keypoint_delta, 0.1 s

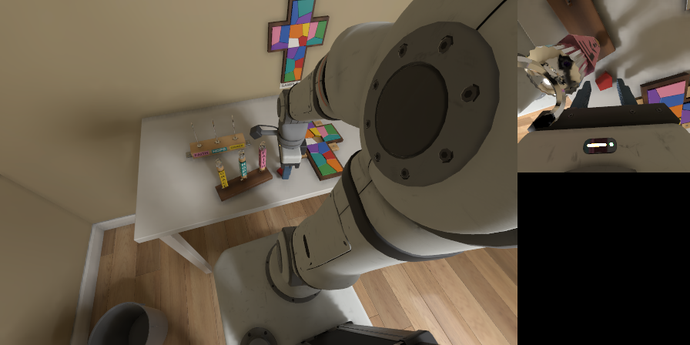R 79 498 364, 0 100 0, -4 -1 100, 48. Camera 527, 0 82 57, 100 0 0

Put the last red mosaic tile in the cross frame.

R500509500500500500500500500
